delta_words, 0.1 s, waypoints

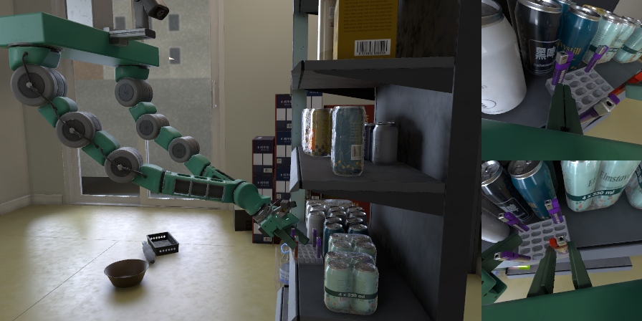R 174 443 1123, 70 72 -3, -4 -1 -100, 22. L 236 470 1214, 68 42 -60, -67 0 -75, 0. Base. Camera 497, 0 14 99, 100 1 0

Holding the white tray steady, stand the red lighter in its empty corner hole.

R left 4 down 9 tipaway 0 close 22 L left 5 down 8 away 2 tipleft 1 open 1 B500500500
